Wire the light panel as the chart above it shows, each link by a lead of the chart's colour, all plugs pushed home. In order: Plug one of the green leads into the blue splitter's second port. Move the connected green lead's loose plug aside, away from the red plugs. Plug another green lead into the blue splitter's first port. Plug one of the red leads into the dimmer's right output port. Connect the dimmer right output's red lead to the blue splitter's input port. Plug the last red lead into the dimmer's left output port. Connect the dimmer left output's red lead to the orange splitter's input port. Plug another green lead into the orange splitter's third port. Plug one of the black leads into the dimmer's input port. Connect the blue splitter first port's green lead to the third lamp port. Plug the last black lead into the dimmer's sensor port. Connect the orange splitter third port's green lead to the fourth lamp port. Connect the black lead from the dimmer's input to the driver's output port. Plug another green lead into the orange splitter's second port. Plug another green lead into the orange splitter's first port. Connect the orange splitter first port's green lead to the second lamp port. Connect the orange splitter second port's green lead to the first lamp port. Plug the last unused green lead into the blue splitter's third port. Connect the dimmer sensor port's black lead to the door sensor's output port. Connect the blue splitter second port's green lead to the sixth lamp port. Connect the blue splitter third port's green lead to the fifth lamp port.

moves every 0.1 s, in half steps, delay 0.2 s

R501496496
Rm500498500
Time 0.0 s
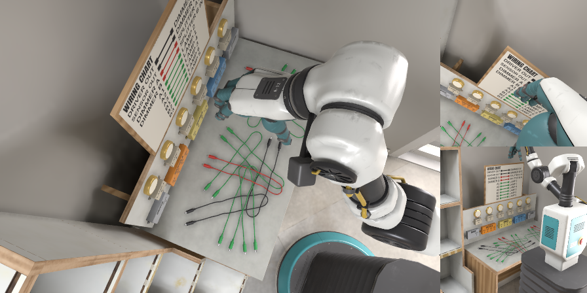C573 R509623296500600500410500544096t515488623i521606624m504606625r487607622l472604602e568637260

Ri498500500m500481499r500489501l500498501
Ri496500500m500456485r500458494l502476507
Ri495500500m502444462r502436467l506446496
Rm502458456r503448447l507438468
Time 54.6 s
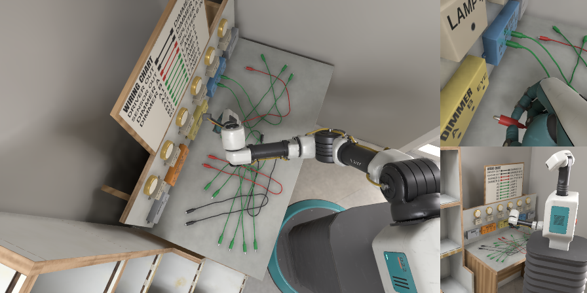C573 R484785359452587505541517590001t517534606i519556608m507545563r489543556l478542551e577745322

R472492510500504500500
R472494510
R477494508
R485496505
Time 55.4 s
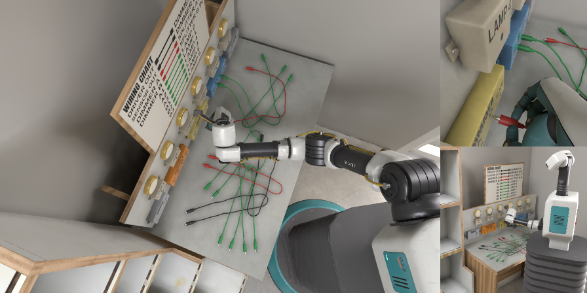C573 R477785362452587506543517589001t517534606i519556608m507545563r489543556l478542551e568744319

hold
Rt500506497i501493496
R497494499t501507497i502492496
Rt501508496i502491495
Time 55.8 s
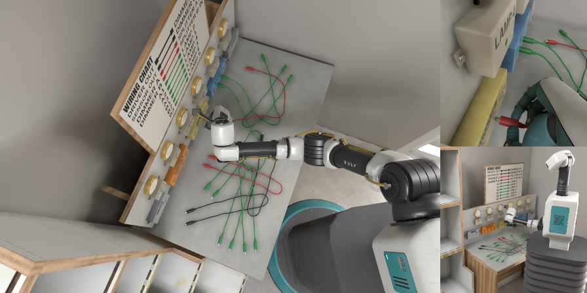C573 R476784362452587506543517589001t516534606i519556608m507545563r489543556l478542551e567743319

Rt502509495i502490494
R495494498t502515491i502485490m500500501l501499501
R490494498t503521487i504480485
R488496497t504521487
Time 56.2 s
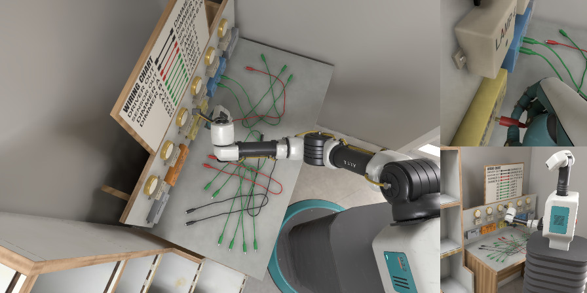C573 R476784362452587506543517589001t516535606i519556608m507545563r489543556l478542551e567743319

R484494498i504479484m500500499
R483494501
R481494502l500501500
R479494503
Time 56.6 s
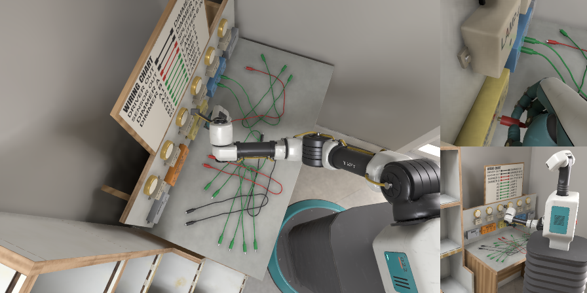C573 R475784362452588506543517588000t515536605i519556608m507545563r489543556l478541551e565743318

hold
hold
hold
hold
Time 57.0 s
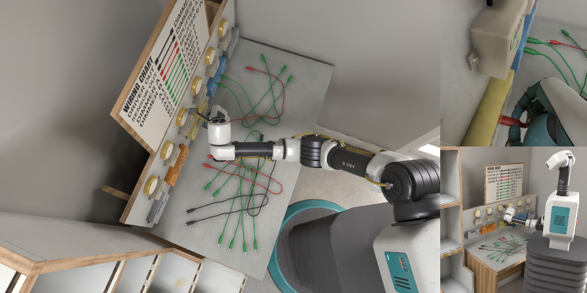C573 R474784363452588506543517588000t515536605i519556608m507545563r489543556l478542551e564743317

R493492499t502511495i502488493
R497492497t500501500i500499500
R497492497t500498500i499502500
R498494495500500500500t501495500i496504499
R500496496t500494501i498504499
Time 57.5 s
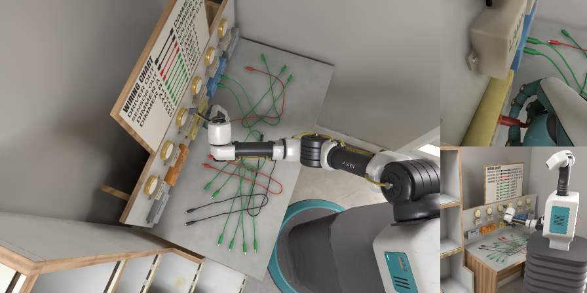C573 R473784363452587506543517589001t514536606i521558609m507545563r489543556l478542551e564743318

Rt500497500
hold
Rt501499500i500503500m500499503r500499502l500499501
R504490498m500499507r500499504l501497503
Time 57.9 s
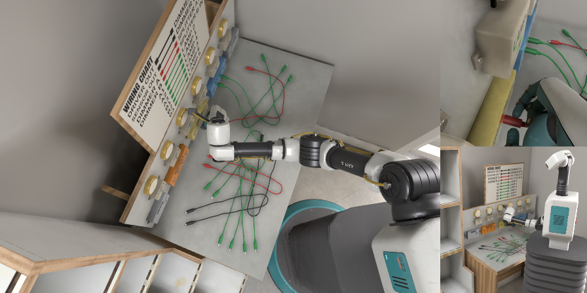C573 R473783362452587506543517589008t515531606i518562608m507545563r489543556l478542551e564743317

R506482499t502498501m500498507l500499503
R513472499m499499507r500499506l501498505
R522468499m499500505
R542466505499498503500r500499505l501499504
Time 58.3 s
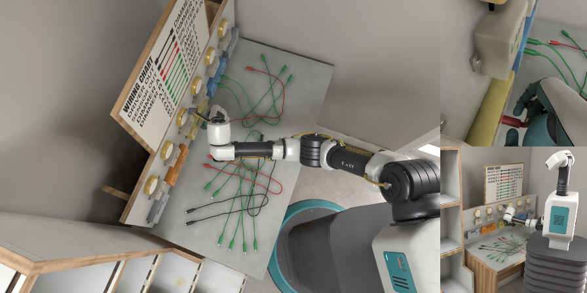C573 R474782363452587506543517589009t516529606i518565608m507543569r490541560l478540554e565742319

R564470515500494504500m500501502r500500502
R587478542504492498500r500500502
R598486568508494492500l500500501
R600494591512498484500
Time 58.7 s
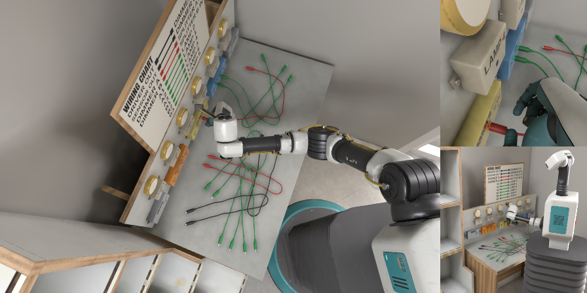C573 R482777364450587506541518589010t517529607i518565608m506543574r490541565l479539559e578739331

R596500602514500478500
R590506609515500474500
R586510610513500475500
R585516613512500477500
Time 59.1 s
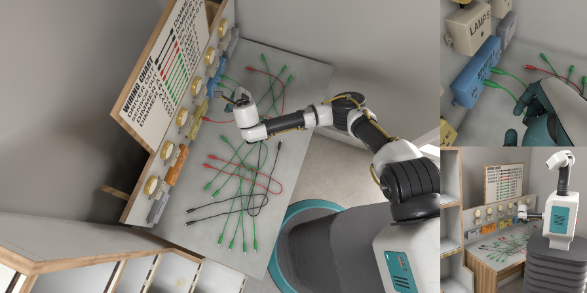C573 R500777382459591512541507591010t517529607i518565608m506544574r490541566l478539559e591721349

R584520614511500480500
R583528617509500485500
R579534614505496491500
R567540597498492501500
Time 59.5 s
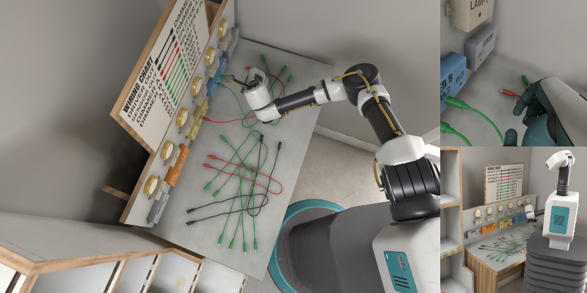C573 R516781403472594518541494591010t517529607i518565608m506544574r490541566l478539559e594706357

R552542578494488507500
R531540550491486510500
R516536526494486511500
R505520506495492509500
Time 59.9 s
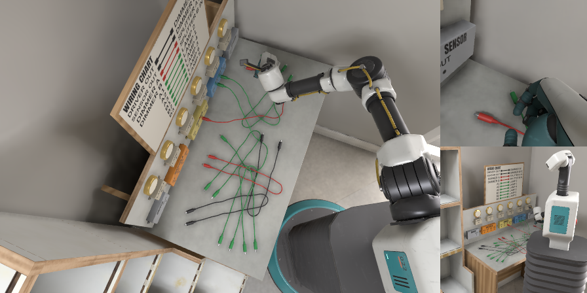C573 R528789421471595515536496593010t517529607i518565608m506544574r490541566l478539559e597706357

R501508497
R498496496501500502500
R500496496
hold
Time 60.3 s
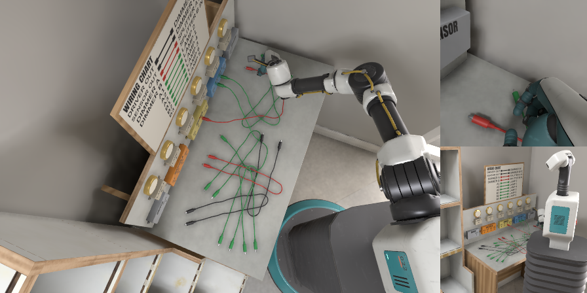C573 R528793423466593511531500595010t517529607i518565608m506544574r490541566l478539559e598709355

hold
R484502503
R465508509500498500500
R449516509
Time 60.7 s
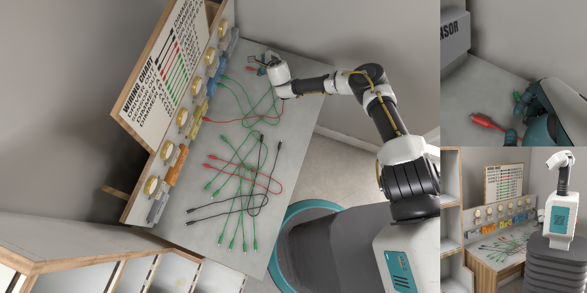C573 R528794423466593512531500595010t517529607i518565608m506544574r490541566l478539559e598711355

R450518507
R468522501
R486522498
R498518496
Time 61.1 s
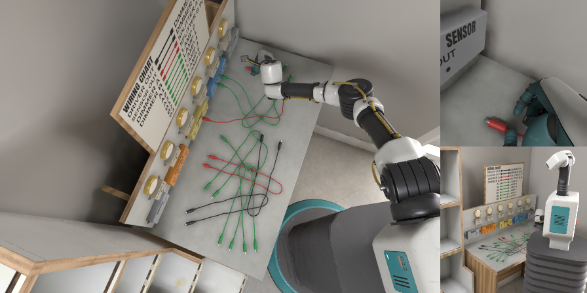C573 R520797426466593511530500595010t517529607i518565608m506544574r490541566l478539559e587724347

R503514497
R501508497
R501504497
hold
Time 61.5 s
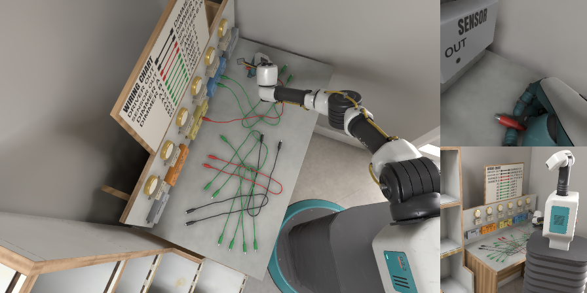C573 R519801426466593511530500595010t517529607i518565608m506544574r490541566l478539559e584728344

Rt501500500
Ri499500499
Rt500505501i500495500
Rt500505500
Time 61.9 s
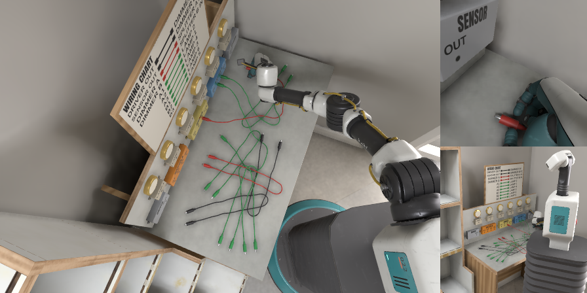C573 R519801426466593511530500595010t518529606i518565608m506544574r490541566l478539559e583728343

hold
Ri501495500
Ri501495500
Rt499501500i500495500
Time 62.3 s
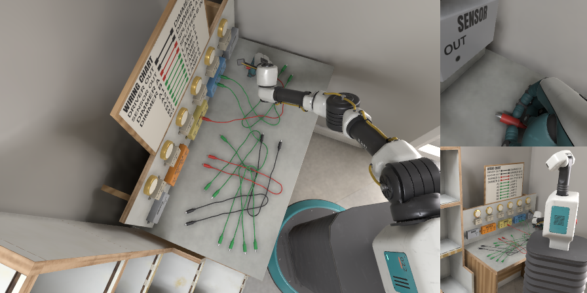C573 R519801426466593511530500595003t518534606i518560608m506544574r490541566l478539559e583728343

Rt500499499i500499499
Rt500503498i500496497m500500498r500500498l501500498
Rt501507496i501494496m500500497r500500497
R502498495t501508497m500500497l501501497
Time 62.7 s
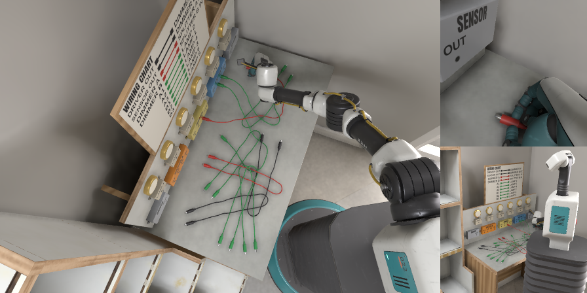C573 R519802426466593511530500595002t518533605i519557607m506544574r490541566l478539559e583728343

Rt501508497i502492497m500500497r500500497
Ri501492497m500500497r500500497l501501498
Rt500508497m500500497l500500498
Rm500500497r500500497l500500498
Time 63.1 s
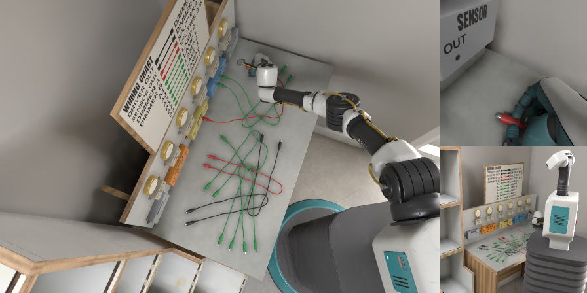C573 R519802426466593511530500595000t518535605i519556607m506544569r490541562l479540556e583728343

hold
Rm500500497r500501497l500501498
R502494495t501510496i502491496m500500497r500501497l500501498
R502488495l500501498
R503480497t501510495m500501498r500501498l500501498
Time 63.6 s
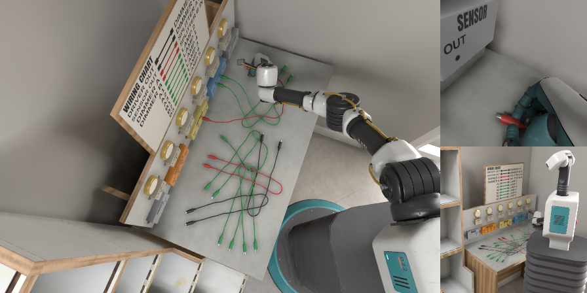C573 R519802426466593511530500595000t518535605i519556607m506544566r490541558l478540553e583728343

R502470499t501506497i501494497
R500456496502500499500t500504498i499496498r500501499
R498444490505504496500r500501499
R491432475508506492500t501504498
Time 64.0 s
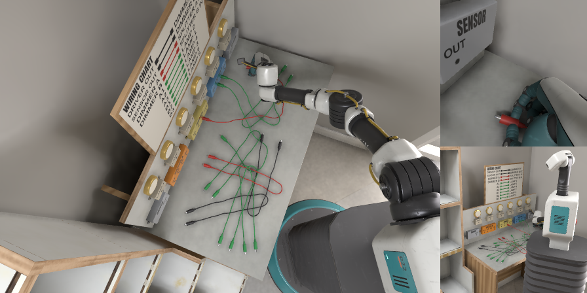C573 R519799426466593511531500595001t518535606i520556608m506545563r490542556l478542551e587725346

R481422454511510491500t501505497i501495497
R471422430515510493500t501507497i501494497
R463428411516508497500t501508496i501493496
R455444400514506502500t501509496i501492496
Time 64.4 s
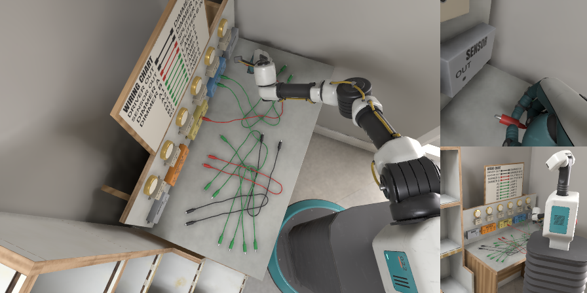C573 R517787421471594518535493594001t518535606i519557608m506545563r490543556l478542551e592716352

R451460395512504508500t501510495i502491495
R447480390509502511500
R444496394507502515500t501511495i502490495
R441514406505502515500
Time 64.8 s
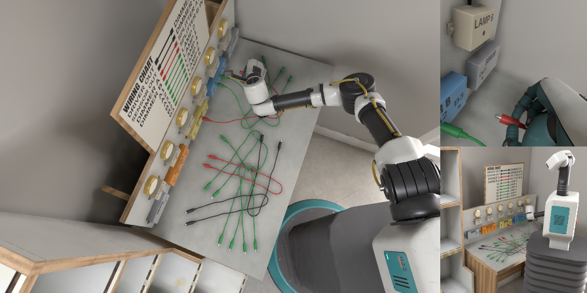C573 R509777403469591528538485591000t518535606i519556607m506545563r490543556l478542551e592721349

R442526429504502514500
R454534457
R470534481503500501500t502509495i502491495
R487526495504500498500t502506497i501494497m500500499
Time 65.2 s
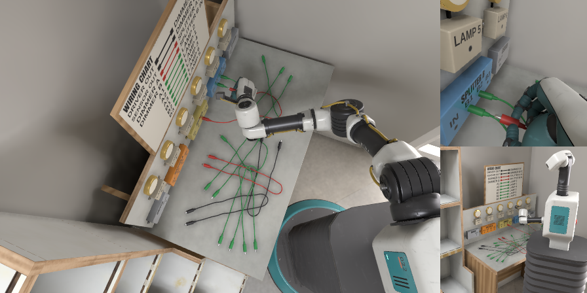C573 R498780388462587531541486590000t518535606i519556608m506545563r490543556l478542551e585737334

R496512500t501505498i500495498
hold
hold
hold
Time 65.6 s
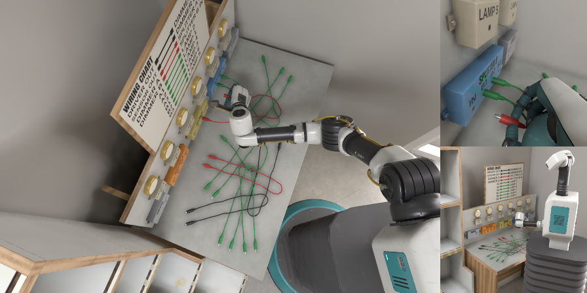C573 R495785387463587532541484590001t518535606i518557608m506545562r490543556l478542551e582740330

R490498502
R479498507
R472498510
R472496510500498500500
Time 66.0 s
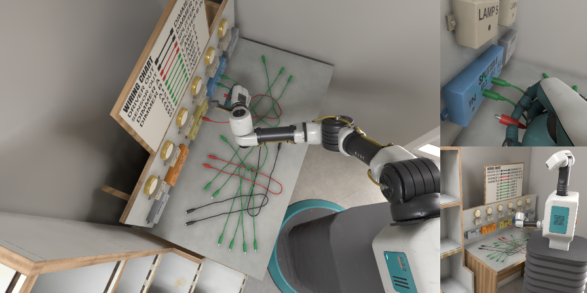C573 R494785388462587532541484590001t518535606i518557608m506545562r490543556l478542551e580740329

R475496509
R483496505
R486496504
R491496504
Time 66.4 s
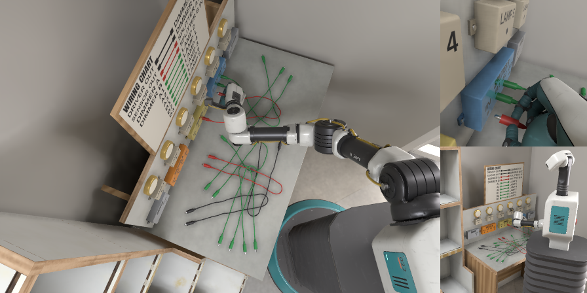C573 R489785389462587532540484590001t518535606i518557608m506545562r490543556l478542551e574740327

R492490501
R494486501
R496486500500500500500t500506497i501493496
Rt501508497i502492496
